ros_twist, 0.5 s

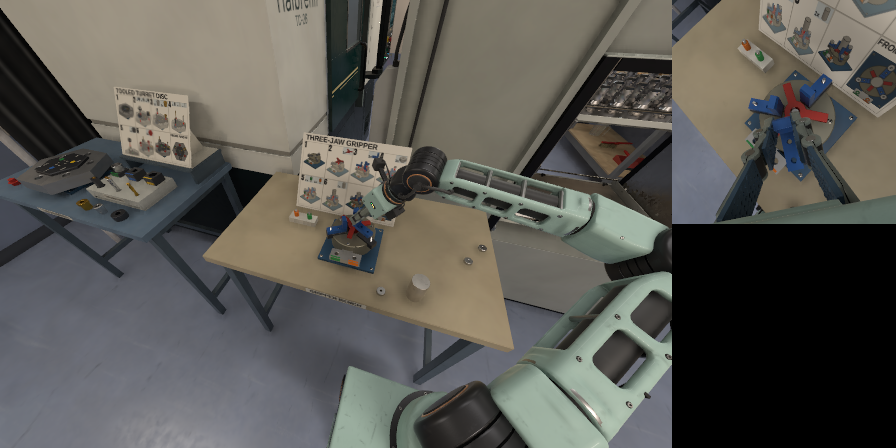R 472 233 187, 29 45 -84, 83 -56 -1, 21. Base. Head 17 47. Camera -3 158 660, 65 20 -73, 30 -95 0

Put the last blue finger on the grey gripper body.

twist: {linear: {x: 0.025, y: -0.021, z: -0.029}, angular: {x: 0.00, y: 0.00, z: 0.11}}
gripper: {position: 0.000}
cmd_vel: {linear: {x: 0.000, y: 0.000}, angular: {z: 0.000}}
head: {pan: 0.00, tilt: 0.00}
